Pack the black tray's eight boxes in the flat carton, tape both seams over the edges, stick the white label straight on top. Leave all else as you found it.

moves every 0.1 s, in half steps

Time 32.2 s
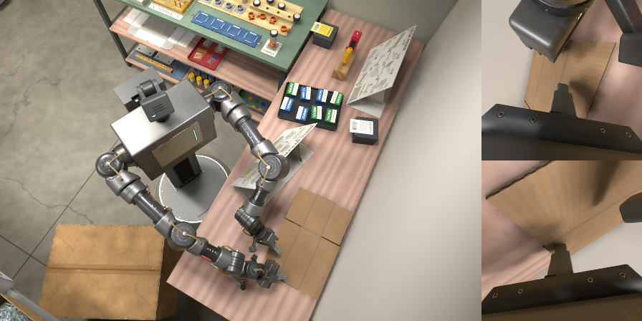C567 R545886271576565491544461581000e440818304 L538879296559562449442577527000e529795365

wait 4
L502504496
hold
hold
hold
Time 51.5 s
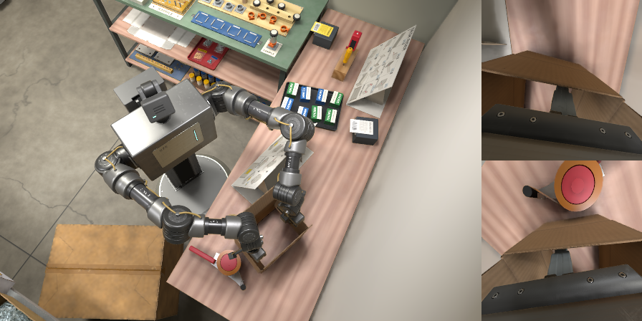C567 R510852293508599491435512575000e445771307 L548853327507599492565489425000e548759390

R511400538503484493500e486420516 L484402473496508505500
R493404557509466486500 L491400458488520512500
R475412572514450480500 L499402446480532519500
R465416583516438475500 L507406439475540526500
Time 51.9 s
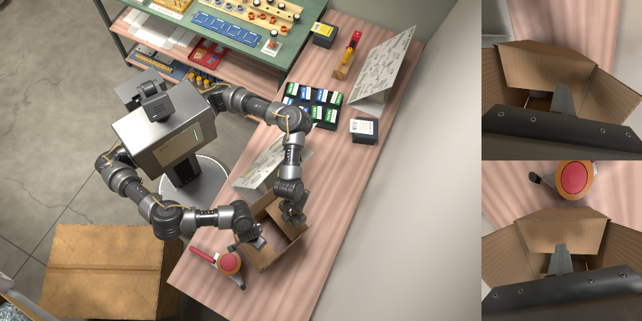C567 R510834303516599498423514562000e437757305 L546834320500599485558488419000e545751392

R463418589517434473500 L511408434473544529500
R462420590518432471500 L513412435473546529500
R466434597518428466500 L514428427468546529500
R468458605515426458500 L513456416463546527500
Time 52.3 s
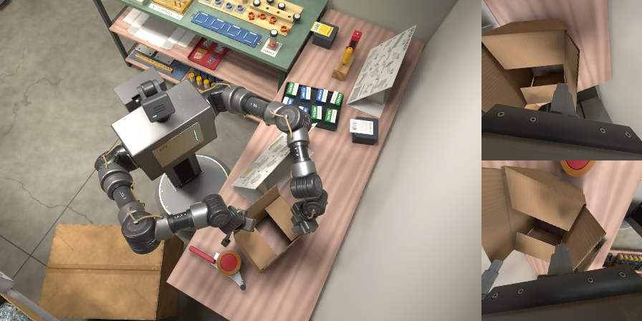C567 R503820320531593518407526527000e420751294 L549818308475592471535481408000e543751390

R475496599512432459500 L511496415464542525500
R484532581510446465500 L510534427469534519500
R497552545507464477500 L503558457479520512500
R510552511 L493562492
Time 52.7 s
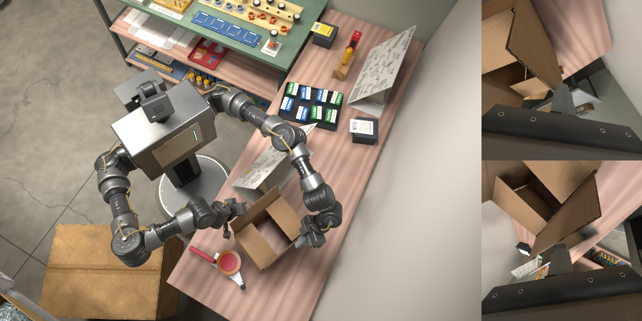C567 R500823334541584536411546495000e413760285 L550821294455581462517467407000e541764380

R523536484 L480548519496502503500
R535514468501500498500 L470528536
R542508458 L462518539
R552514451 L460516539
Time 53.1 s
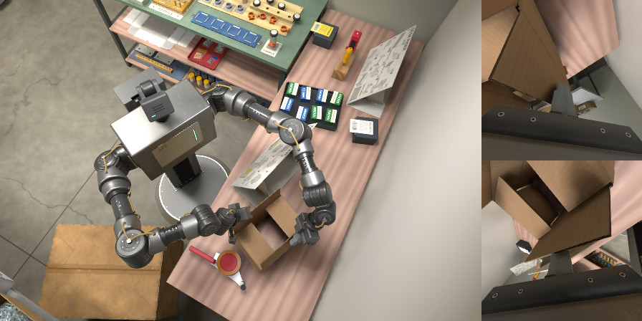C567 R505826330543582537413549493000e415764285 L545827299455580461517465408000e549765388

R555524453 L458522533e533496551
R555526458 L457530531
R553532463 L454534527
R547540467 L457536526
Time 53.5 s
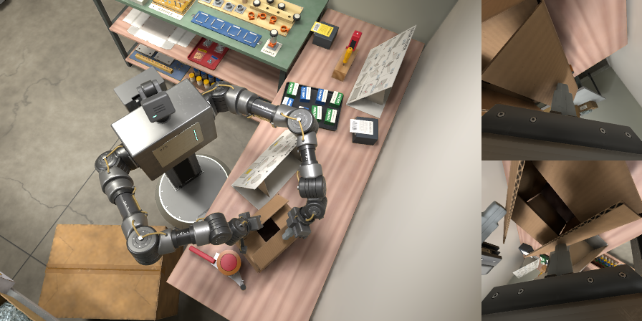C567 R514830322542582538412548493000e422767288 L538831305455580461517464408000e554765397

R535548472 L464542521
R525552481 L473552514
R515542487 L481546509
R511526492 L486530502
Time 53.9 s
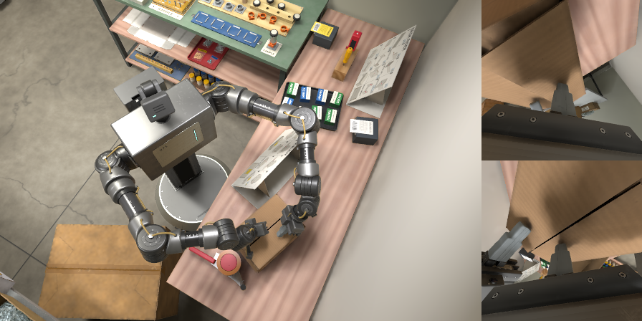C567 R519837319542583538412547493000e427772290 L535837308455580461517464408000e557769399

R495498496 L499500497
R476464500 L518468495
R454436503 L539440492
R442420506 L554424492
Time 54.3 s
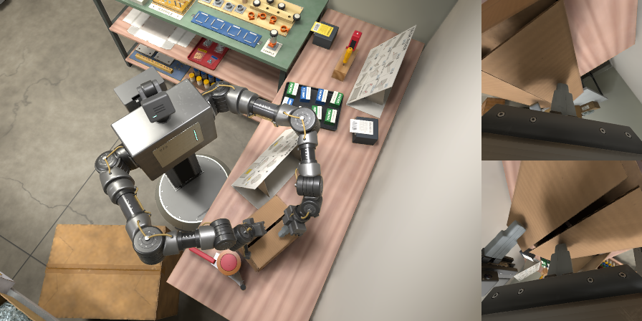C567 R516834319542582538413548493000e423770288 L537833307454580461516465408000e556767399

R451428506 L547432494
R471456504 L528458498
R490486502
L503500499
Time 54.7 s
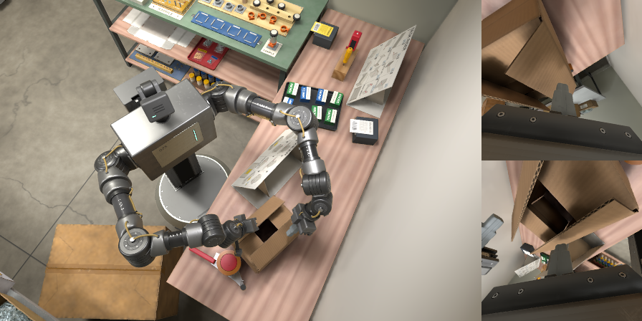C567 R509824320542582537413548493000e417764286 L543824307454580462516465408000e553762397

hold
hold
R497490501e499484502 L497490501e501486503
R499474502e499468502 L499474502e501470503
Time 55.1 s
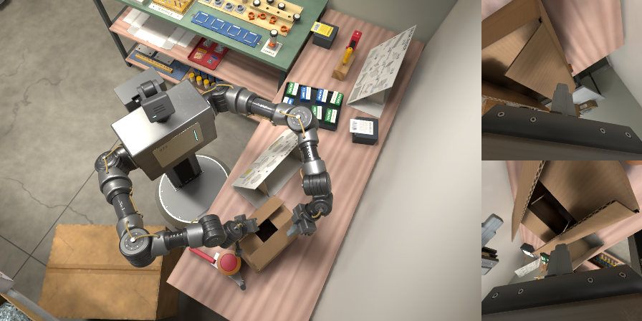C567 R509824319542582538412548493000e417764286 L543824306454580462517465408000e553761397

R500454500e499452502 L500454500e499454502
R499444502e501448503 L499444502e499448502
R500440500e499446502 L500442500e497446501
R500446500e499450502 L500446500e500450500
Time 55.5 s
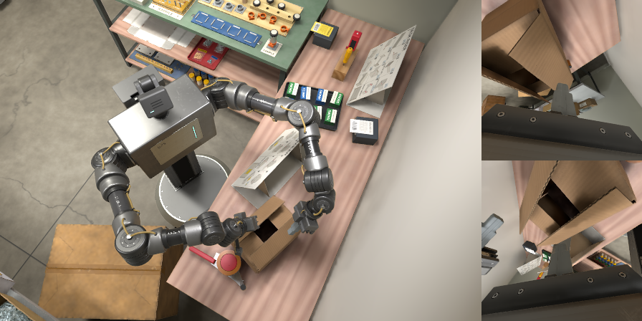C567 R509816320542582538412548493000e417754287 L543816307454580462517465408000e553752397

R500454500e500454500 L500452500e500454500
R500458500e500456500 L500456500e502456501
R500464500e501458498 L500464500e502458501
R499476502e501470498 L500476500e504470500
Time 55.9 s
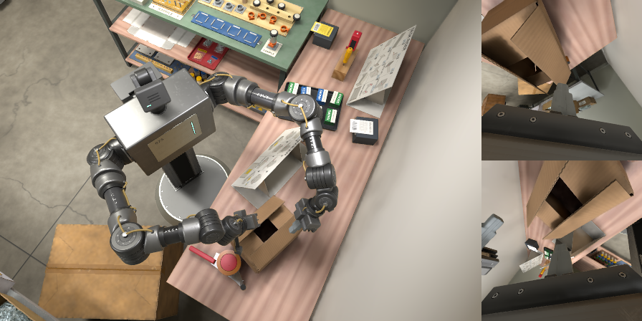C567 R510806319542582538412548493000e417745287 L543806306454580462517465408000e553743397

hold
hold
hold
hold
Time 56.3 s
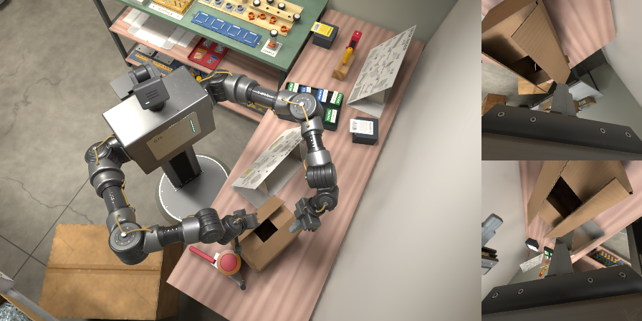C567 R509805320542583538412548493000e417744286 L543805306454580462517465408000e553742397

hold
R460518481484476506500 L468492511505480504500
R421538461469452510516 L436486523508462511500
R390554442462440515500 L416476533510450516500
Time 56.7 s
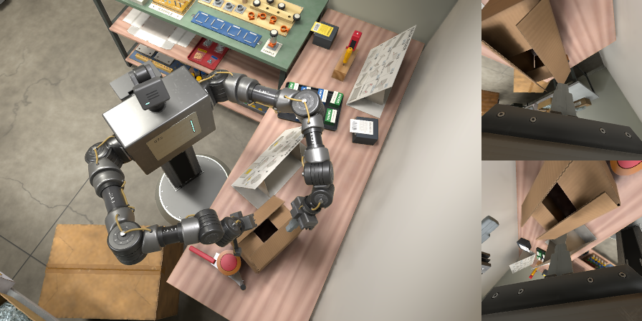C567 R503808316535587535413544478000e416741287 L538804308456580459528468409000e556742402

R385558439466446517540 L412472536509450518523
R388566438469452519540 L413470534509454519500
R396578440473458520527 L414472532509458524540e516504541
R407588443477460520500e498502499 L415472531506462525540e511502532
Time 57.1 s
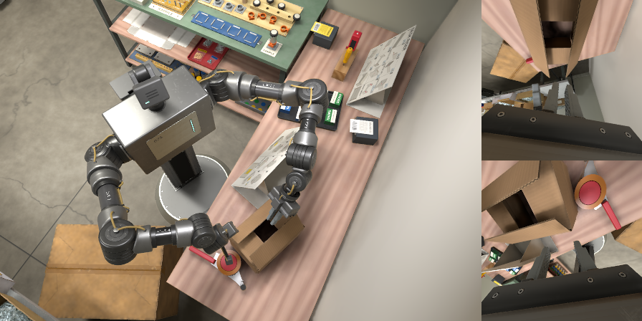C567 R485818307517595526421529446046e411737286 L524799314461578451554477419013e561744412

R416600447482464520500e506514496 L416472533505464527537e509502528
R426606456485466517500 L415470535503466526500e508502521
R434612462486468516500 L415472535502470528500e506502516
R443620466488470516500 L411472533502472528500
